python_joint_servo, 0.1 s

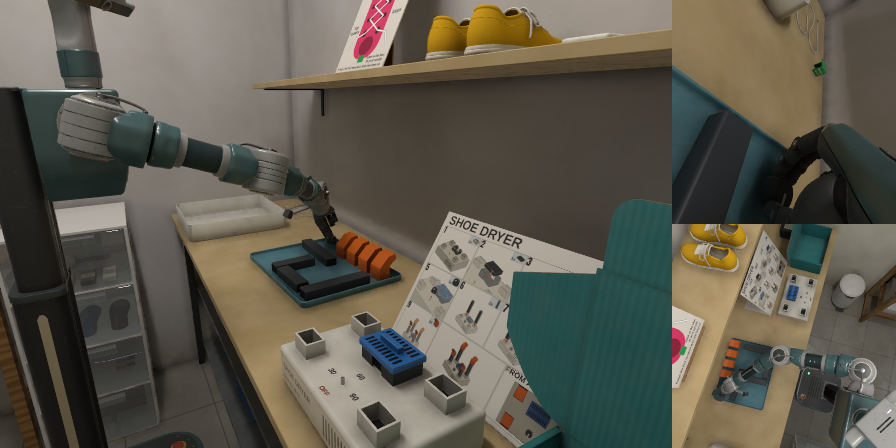R joints 71 1 -100 46 79 -26 -32, 697 136 42, 40 -11 -91, 28 96 0, 22, tips 16 31 123, 23 67 124, 6 69 124, -10 40 60, -21 40 54. Torso joints 752. Base. Camera 93 -1032 497, 45 84 -30, 88 -48 -1
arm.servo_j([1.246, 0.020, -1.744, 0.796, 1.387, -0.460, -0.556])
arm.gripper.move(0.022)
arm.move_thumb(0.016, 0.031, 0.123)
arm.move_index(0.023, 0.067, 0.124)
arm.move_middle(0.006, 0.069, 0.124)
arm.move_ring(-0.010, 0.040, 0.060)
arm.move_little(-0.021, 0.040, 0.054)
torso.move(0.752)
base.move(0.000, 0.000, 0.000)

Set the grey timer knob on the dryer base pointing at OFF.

arm.servo_j([1.319, 0.062, -1.754, 0.901, 1.358, -0.507, -0.463])
arm.gripper.move(0.007)
arm.move_thumb(0.018, 0.058, 0.112)
arm.move_index(0.022, 0.053, 0.120)
arm.move_middle(0.006, 0.054, 0.119)
arm.move_ring(-0.010, 0.041, 0.057)
arm.move_little(-0.021, 0.040, 0.053)
